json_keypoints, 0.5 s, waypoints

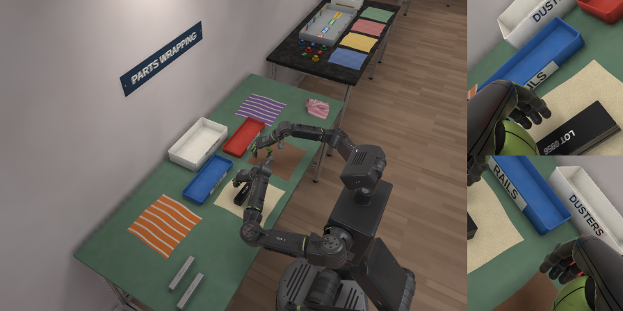R 565 -231 87, 0 1 -100, 90 43 1, 49, tips 15 15 124, 21 79 126, 4 79 125, -13 79 122, -28 81 109. L 547 -25 71, 0 0 -100, -100 5 0, 47, tips 15 -15 125, 21 -78 125, 4 -78 125, -12 -78 122, -28 -80 109. Base. Camera 30 890 1407, 37 -58 -73, -85 -53 -1
{"right": {"points": [564.3, -231.9, 207.3, 533.5, -245.9, 87.1, 596.0, -216.4, 87.5], "thumb": [15.1, 14.7, 124.3], "index": [21.2, 78.9, 125.5], "middle": [3.7, 78.7, 124.9], "ring": [-12.6, 79.1, 121.6], "little": [-27.8, 80.8, 109.3]}, "left": {"points": [547.4, -25.6, 191.4, 513.7, -23.7, 71.4, 581.0, -27.1, 71.4], "thumb": [15.2, -15.3, 124.5], "index": [21.2, -77.6, 125.4], "middle": [4.1, -77.8, 125.4], "ring": [-12.3, -78.1, 121.8], "little": [-28.0, -80.1, 109.4]}, "base": [0.0, 0.0, 0.000]}

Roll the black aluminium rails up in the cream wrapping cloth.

{"right": {"points": [577.9, -205.9, 204.7, 551.0, -217.4, 84.6, 605.5, -193.4, 84.9], "thumb": [15.0, 19.7, 124.3], "index": [21.2, 73.9, 125.5], "middle": [3.7, 74.7, 124.9], "ring": [-12.6, 74.1, 121.6], "little": [-27.8, 75.8, 109.3]}, "left": {"points": [565.3, 0.8, 191.1, 537.2, 4.5, 71.2, 593.0, -1.7, 71.1], "thumb": [15.2, -21.3, 124.5], "index": [21.2, -72.6, 125.5], "middle": [4.1, -72.8, 125.4], "ring": [-12.3, -73.0, 121.7], "little": [-27.0, -76.1, 109.4]}, "base": [0.1, 0.2, 0.000]}
